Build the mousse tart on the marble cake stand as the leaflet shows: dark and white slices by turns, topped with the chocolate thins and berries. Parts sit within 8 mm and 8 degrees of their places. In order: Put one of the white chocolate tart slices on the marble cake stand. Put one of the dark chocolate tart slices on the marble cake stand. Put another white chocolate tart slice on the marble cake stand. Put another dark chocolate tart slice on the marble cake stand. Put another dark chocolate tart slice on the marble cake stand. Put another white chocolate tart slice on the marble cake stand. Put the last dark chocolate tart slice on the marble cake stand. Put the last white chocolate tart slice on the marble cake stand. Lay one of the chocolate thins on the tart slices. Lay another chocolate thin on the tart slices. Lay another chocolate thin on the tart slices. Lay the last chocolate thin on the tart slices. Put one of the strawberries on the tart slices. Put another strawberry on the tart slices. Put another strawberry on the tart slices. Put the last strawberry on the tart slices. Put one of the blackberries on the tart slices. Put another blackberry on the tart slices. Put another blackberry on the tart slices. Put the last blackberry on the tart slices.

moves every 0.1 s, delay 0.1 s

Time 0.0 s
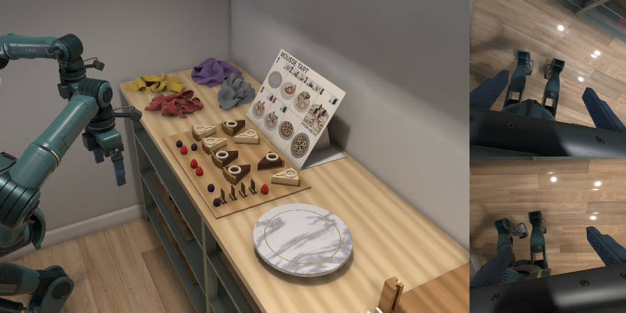C535 R418670477501600500562499421110e393634409 L386666536499600500562501421110e318625565

hold
R500499500 L500499500
R500495500e500495500 L500495500e500495500
R500490500e500490500 L500490500e500489500
R500485500e500484500 L500485500e500484500
R500481500e500481500 L500481500e500481500
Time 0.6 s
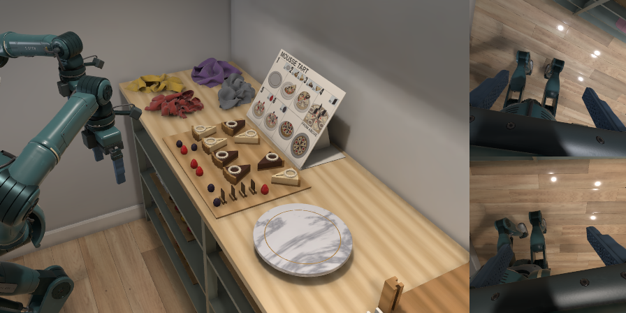C535 R418667477501600500562499421110e393632409 L386664536499600500562501421110e318623565

R500477500e500479501 L500477500e501479499
R500473500e499477502 L500473500e501478498
R500475500e499478501 L500475500e501479499
R500479500e500479500 L500478500e500479500
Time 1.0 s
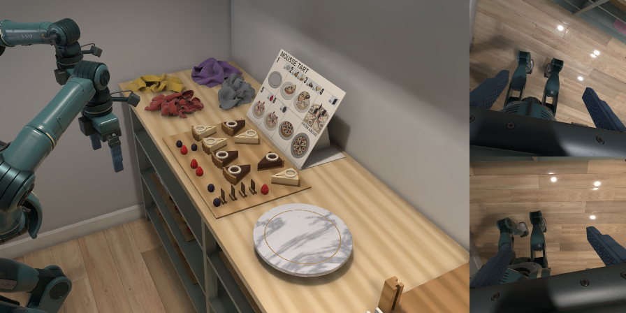C535 R418658477501600500562499421110e393623410 L386654536499600500562501421110e318615564

R500480500e500479500 L500480500e500479501
R500479500e500479500 L500479500e500479500
R500480500e500479500 L500480500e500479500
R500479500e500479500 L500479500e500479500
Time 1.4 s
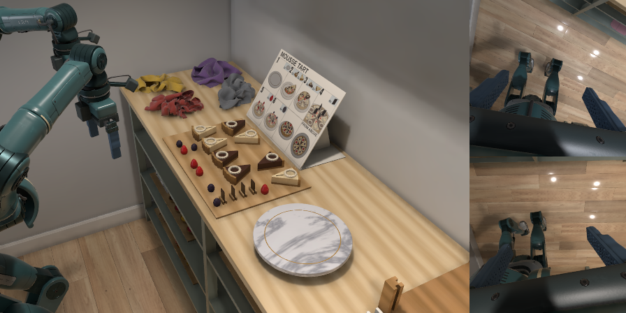C535 R418649477501600500562499421110e393614410 L386645536499600500562501421110e319606564

R500479500e500479500 L500480500e500479500
R500478500e500479500 L500479500e500479500
R500479500e500479500 L500479500e500478500
R500479500e500478500 L500478500e500478500
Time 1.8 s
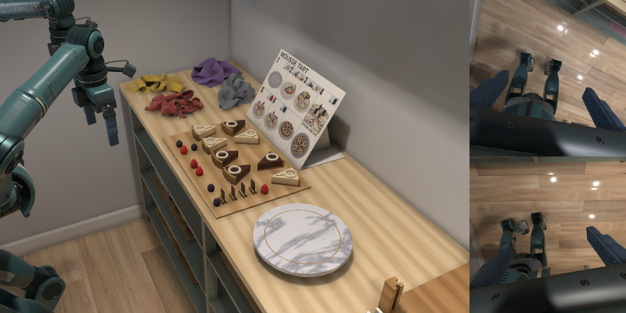C535 R418640477501600500562499421110e393605410 L386637536499600500562501421110e318597564

R500480500e500479500 L500479500e500479501
R500479500e500479500 L500479500e500479500
R500479500e500479500 L500479500e500479500
R500478500e500479500 L500479500e500479500
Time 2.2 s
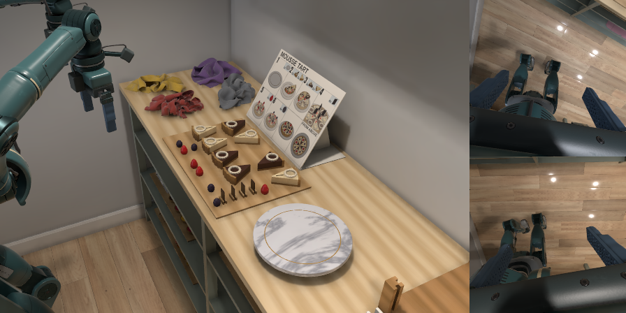C535 R418631477501600500562499421110e393596410 L386627536499600500562501421110e318588564

R500479500e500479500 L500479500e500479500
R500480500e500479500 L500480500e500479500
R500480500e500479500 L500480500e500479500
R500479500e500479500 L500479500e500479500
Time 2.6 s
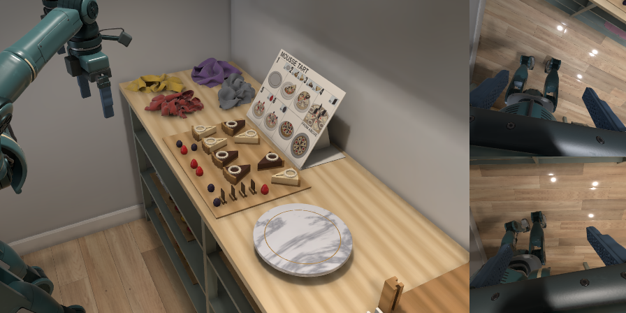C535 R418622477501600500562499421110e393587410 L386619536499600500562501421110e319579564

R500480500e501479500 L500479500e500479500
R500480500e501479500 L500479500e500479500
R500482500e501480499 L500482500e500479501
R500486500e501482498 L500486500e499480502
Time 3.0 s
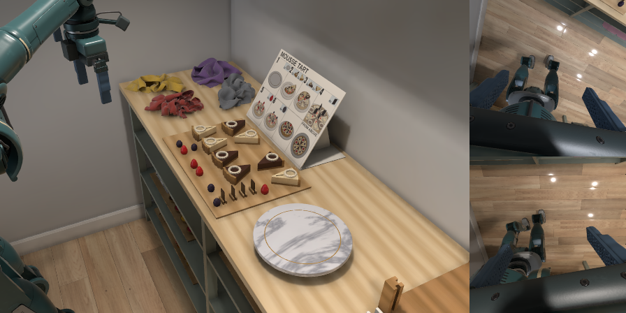C535 R418613477501600500562499421110e393578410 L386610536499600500562501421110e318570564

R500491500e501487499 L500491500e499486501
R500496500
L500499500
hold
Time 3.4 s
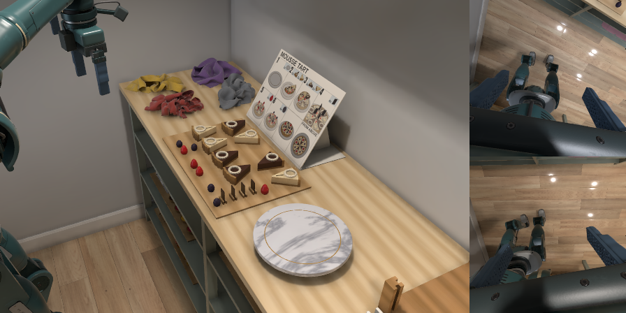C535 R418609477501600500562499421110e393573409 L386606536499600500562501421110e318565565

hold
hold
R500499500
B505498506
B516494517
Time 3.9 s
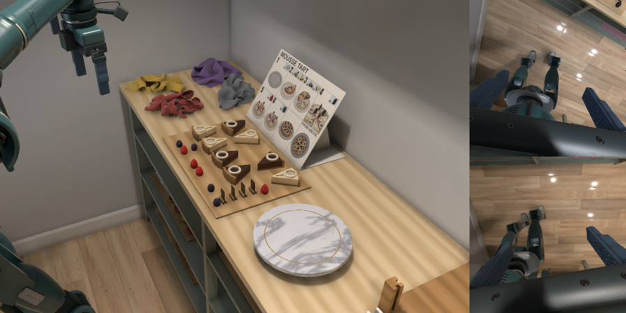C535 R418609477501600500562499421110e393573409 L386606536499600500562501421110e318565565

B529490530
B541486541
B550483551
B556482558
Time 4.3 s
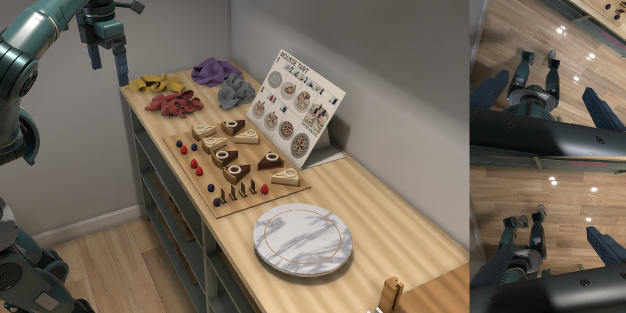C535 R428609489501600500568499426110e409573419 L392605544499600500568501426110e323565569

B561481564
B563480565
B563480565
B559481561
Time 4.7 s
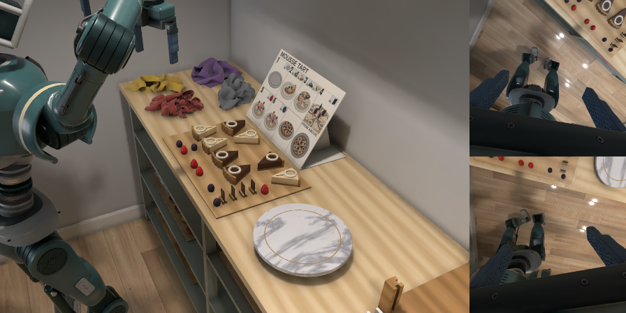C535 R450609519501600500580499440110e443573447 L405606567499600500580501440110e332565579

B552483554
B542486544
B532490534
B519493521
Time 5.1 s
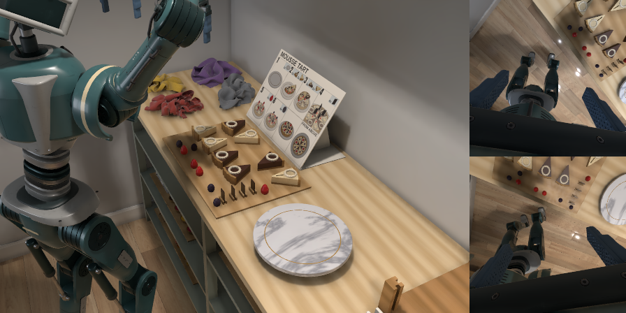C535 R465609550501600500588499453110e470573477 L413606590499600499588501453110e338565589

B507497508
hold
hold
hold
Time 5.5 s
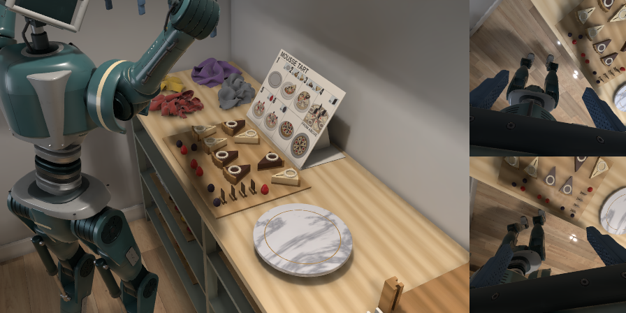C535 R467609557501600500590499457110e475573485 L413606595499600500590501456110e340565591

hold
hold
hold
hold
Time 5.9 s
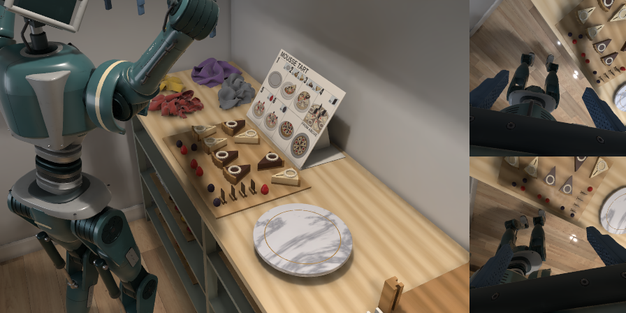C535 R467609557501600500590499456110e475573484 L413606595499600500590501456110e339565591

hold
hold
Re506505502
Re516512506
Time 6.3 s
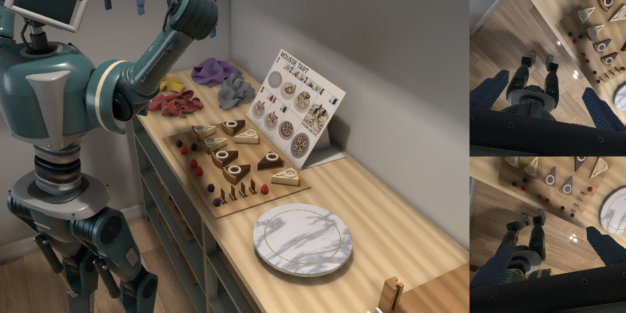C535 R467609557501600500590499456110e475573484 L413606595499600500590501456110e340565591

Re522517509
Re522518511
Re520518511
R500500499e518518512
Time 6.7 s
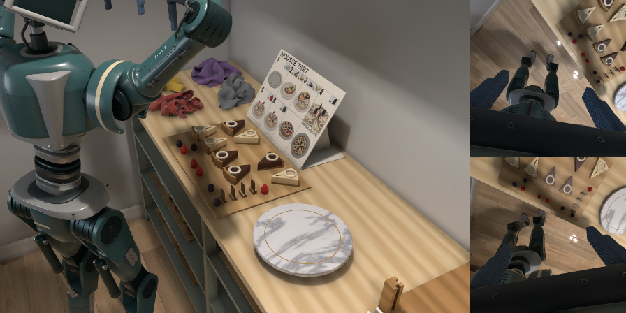C535 R467609557501600500590499457110e482579488 L413606595499600500590501456110e340565591

Re517517512
Re515516513
Re513515513
R500501500
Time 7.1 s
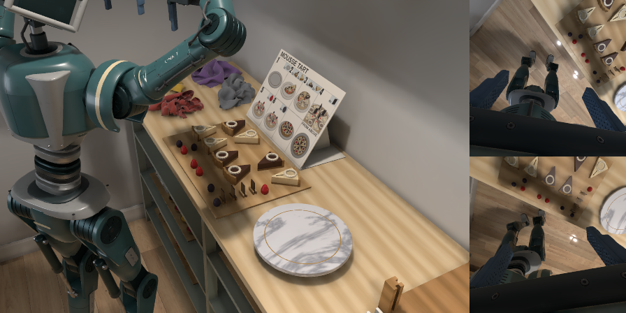C535 R467609556501600500590499457110e490586492 L413605595499600500590501456110e339565591

Re505506505
hold
hold
hold
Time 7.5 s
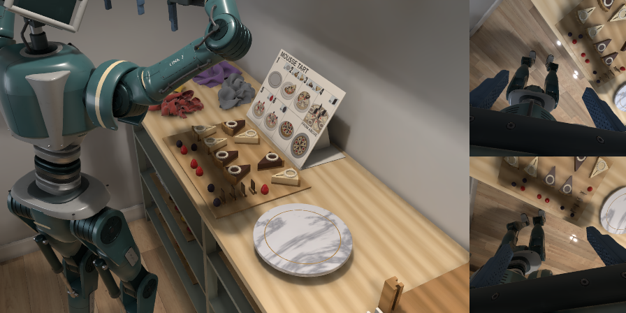C535 R467609556501600500590499457110e492589495 L413605595499600500590501456110e340565591

hold
R501500500500501500500
R504500500500503501500
R507500499501506501500
R510501498502508501500e500502492
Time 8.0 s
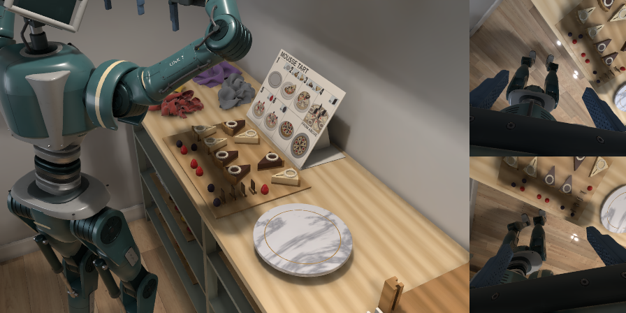C535 R469609556500600501588500453110e493590494 L413606595499600500590501456110e340565591

R513502498502511501500e500503489
R516503497502514502500e501505488
R519504496502516502500e501507486
R522505496503518503500e502509484
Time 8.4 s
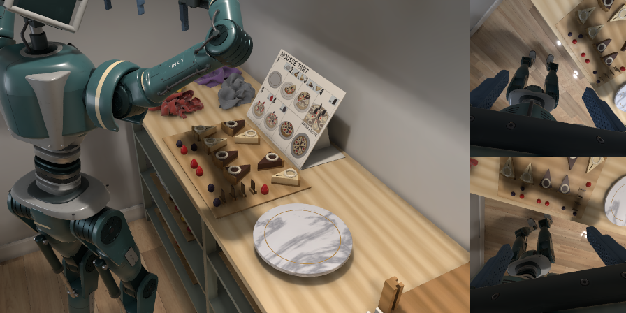C535 R474610555498600504580503439110e493591491 L413606595499600500590501456110e340565591

R525506495504521503500e502511483
R527508494504523504500e503513482
R529511492503524505500e503515482
R530513492503525506500e503517483
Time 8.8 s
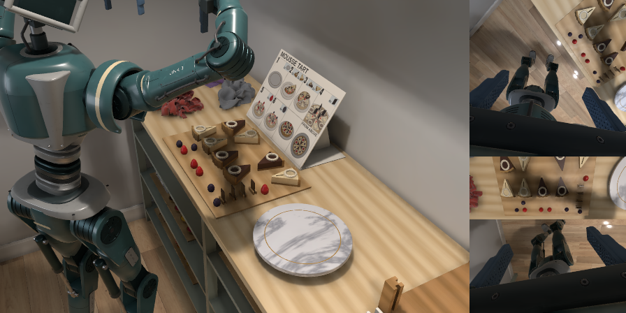C535 R485613553495599510557511419110e493596484 L413605595499600500590501456110e340565591

R532517492503527507500e503520483
R532520492502527508500e504522484
R531524493501528509500e504524485
R530528494501528510500e504526487
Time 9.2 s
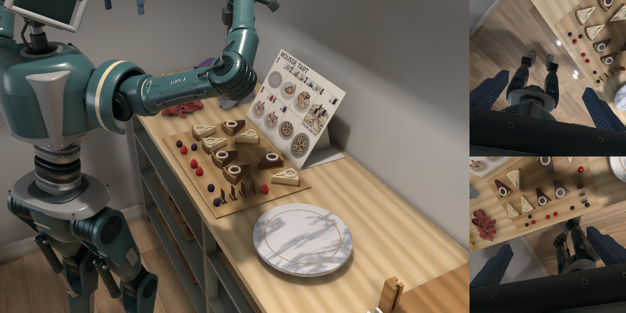C535 R498620549489598517520519404110e495604476 L413605595499600500590501456110e340565591

R528532496500527510500e505529491
R525535499499526511500e506530495
R522539503498526512500e506531498
R518541507497524511500e506531502
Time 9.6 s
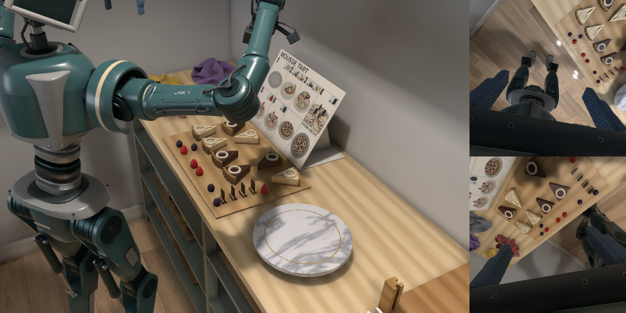C535 R509634548481595524478519404110e497616473 L413605595499600500590501456110e339565591

R514542510496523511500e507530505
R509543514495522511500e506529509
R505544519494520511500e506528514 Le500500500
R501545522493518510500e507526518
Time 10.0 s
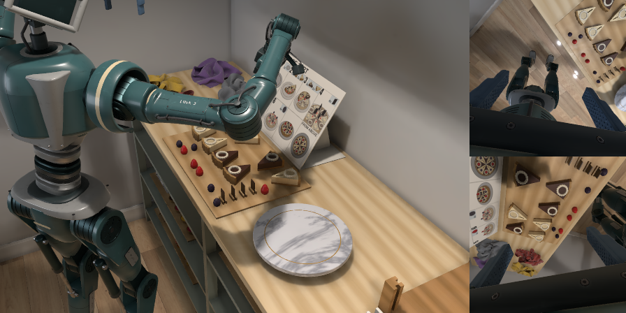C535 R514652552474593526446508416110e499628475 L413606595499600500590501456110e339565591

R497540527493516508500e506522520
R493539528491515506500e505521523
R490535530491513504500e505516526
R488533530491512503500e504514527
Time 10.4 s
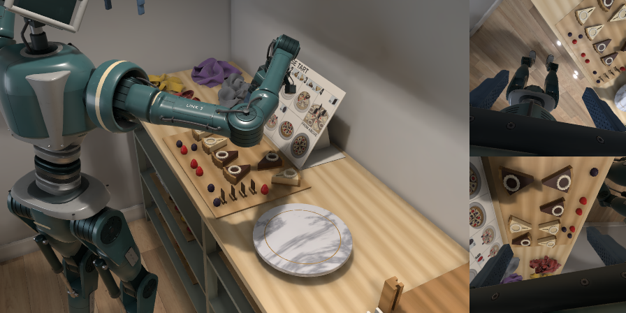C535 R512670565468592522427491433110e503640486 L413605595499600500590501456110e340565591

R487530531491511501500e504509530
R486527530491510500500e503505529
R487522529491509498500e502502529
R487519527492509496500e501501528
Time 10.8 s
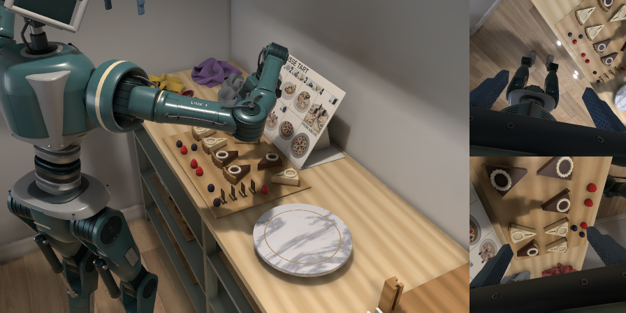C535 R508681576470594515418482445110e504643496 L413605595499600500590501456110e340565591

R489516526493508494500e500499526
R490514523493507493500e500494527
R492511521494506493500e499493524
R494508519495506493500e499491524
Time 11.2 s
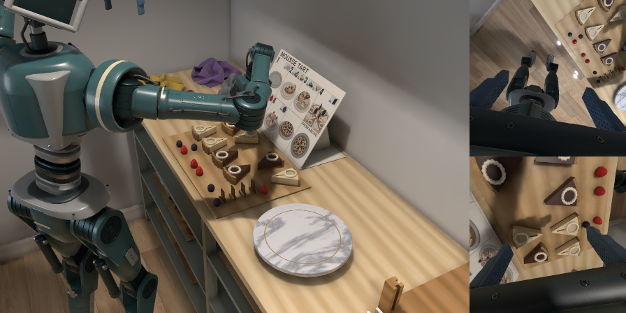C535 R503687587479597507411484456110e505642508 L413606595499600500590501456110e340565591

R496506517496506492500e498492520
R497505515497505492500e498492518
R498503513497504492500e498490516
R500502510497504493500e498491514
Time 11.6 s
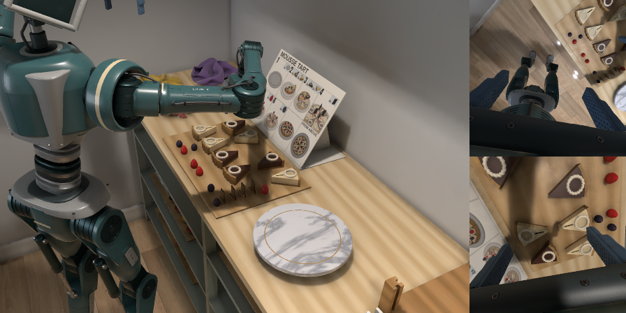C535 R502690594489599503407491464110e504639517 L413606595499600500590501456110e339564592

R500500509498504494500e498492511
R501500507499503495500e498494509
R501501505500502496500e499495506
R501500504500501497500
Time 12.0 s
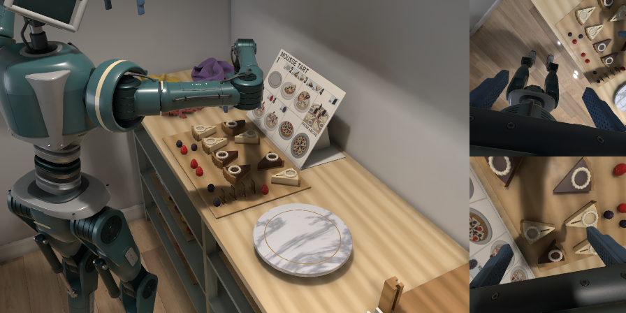C535 R502690597498600500405498469110e503636522 L413605595499600500590501456110e339565591

hold
hold
hold
R502508502500501500460
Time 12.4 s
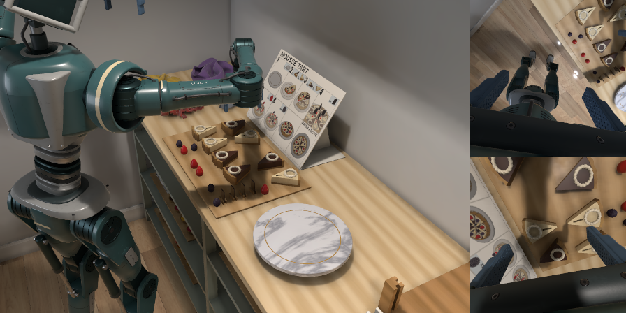C535 R502690598500600500405500470110e503635523 L413605595499600500590501456110e340565591

R505516506500501500460
R511526512499500500460
R516533517500500500460
R517537518500500500462
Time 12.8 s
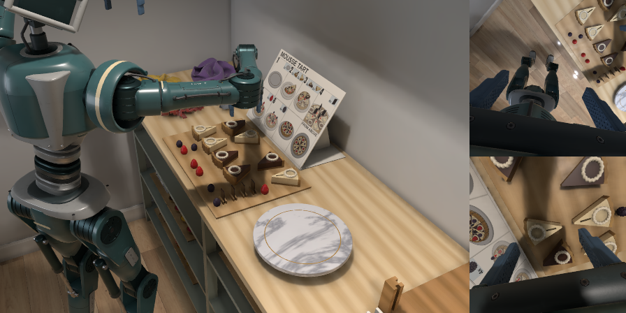C535 R506698601500600499404500471083e502637526 L413606595499600500590501456110e340565591

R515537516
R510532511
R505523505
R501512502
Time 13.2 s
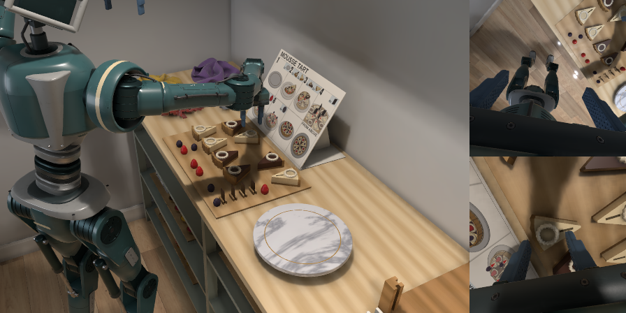C535 R511712607500600499404499470050e498643535 L413606595499600500590501456110e340565591

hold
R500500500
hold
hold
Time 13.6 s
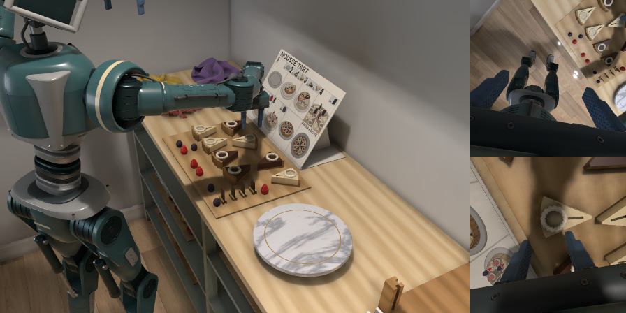C535 R511714607500600500404500470050e498645535 L413606595499600500590501456110e340565591

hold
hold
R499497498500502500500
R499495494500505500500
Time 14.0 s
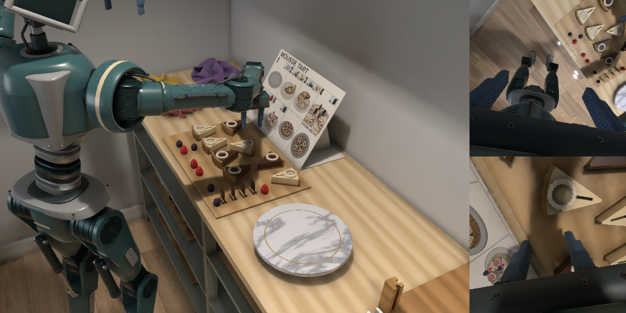C535 R511714607500600500404500471050e498645535 L413606595499600500590501456110e340565591

R498495490500509500500
R497496486500512500500
R496496483500514500500
R495497482500515500500
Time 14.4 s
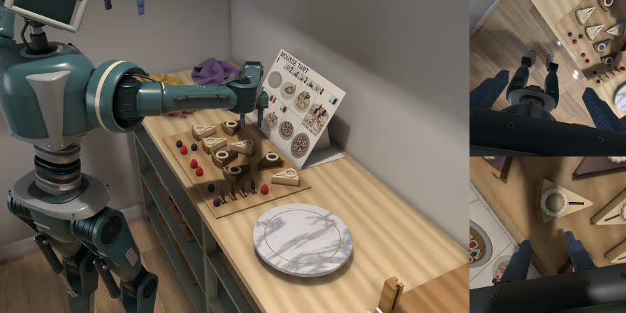C535 R510711603500600500401500484050e500644531 L413606595499600500590501456110e340565591

R495499483500514500500
R496501485499512500500
R498504490499509500500
R499507494500505500500
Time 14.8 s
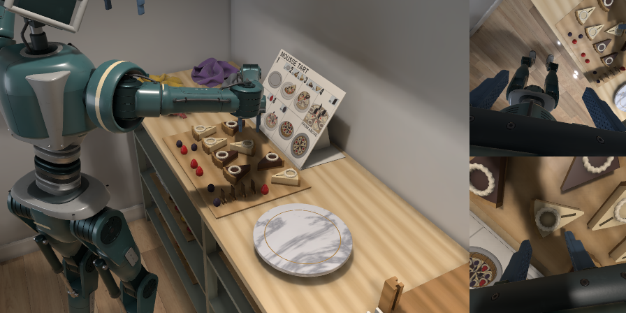C535 R508711596500600500400500504050e502643523 L413606595499600500590501456110e340565591

R499506497500502500500
hold
hold
R499503497
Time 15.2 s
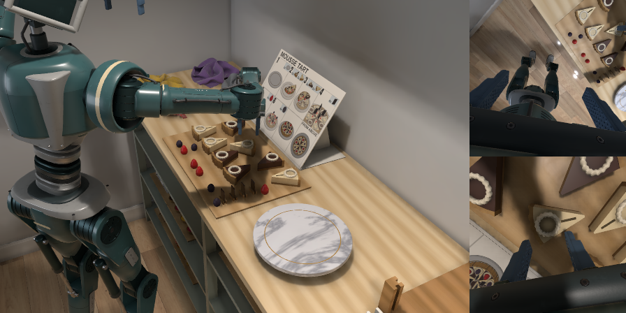C535 R508713595500600500400500507050e503643522 L413606595499600500590501456110e340565591

R499507494
R499512492
R498514493500501500500
R499515496
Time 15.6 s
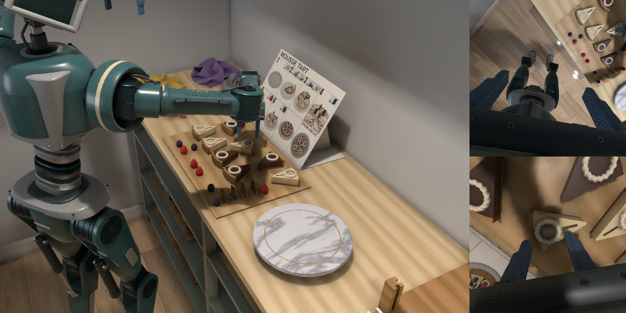C535 R507717592500600500400500507050e503645520 L413606595499600500590501456110e340565591

R500513499
R500510500
R499506500
hold
